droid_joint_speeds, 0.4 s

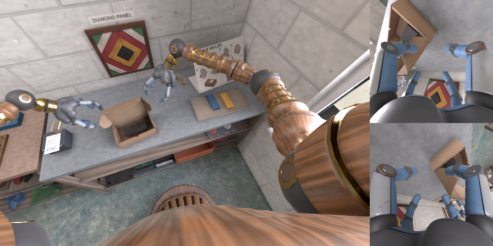R joints 32 66 -83 84 88 -74 -60, 728 12 1023, -7 49 -87, -28 82 49, 101, tips 0 -60 179, 60 0 179, 0 60 179, -59 0 179. L joints 78 77 -104 100 101 -56 -62, 656 377 1004, 20 -51 -84, -18 82 -54, 100, tips 0 59 179, 60 0 179, 0 -60 179, -60 0 179. Torso joints 465. Base. Camera 104 -13 1693, 49 -11 -86, -22 -97 0

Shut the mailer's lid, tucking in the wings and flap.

[-0.20, -0.06, 0.03, -0.23, 0.07, 0.13, -0.01, 0.49, 0.000, 0.000, 0.000, 0.000, 0.000, 0.000, 0.000, 0.000, 0.000, 0.000, 0.000, 0.000, 0.00, 0.00, 0.00, 0.01, 0.00, 0.00, 0.01, 0.49, 0.000, 0.000, 0.000, 0.000, 0.000, 0.000, 0.000, 0.000, 0.000, 0.000, 0.000, 0.000, 0.000, 0.000, 0.000, 0.000]
